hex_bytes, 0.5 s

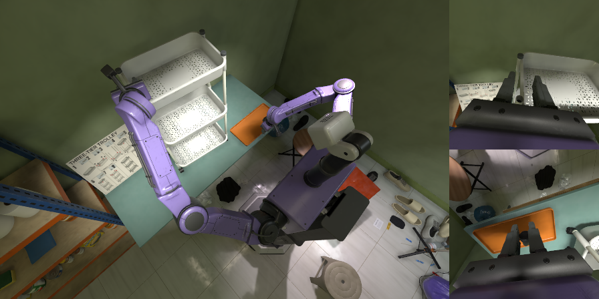R 232 1090 659, -9 99 13, -82 0 -57, 21. L -324 489 474, -45 40 80, 87 0 49, 38. Base. Camera 1259, -2 90 44, 100 2 0

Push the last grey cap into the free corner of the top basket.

7FA80A802800800800FFC7FB7EF7FF80080080098A80B800989
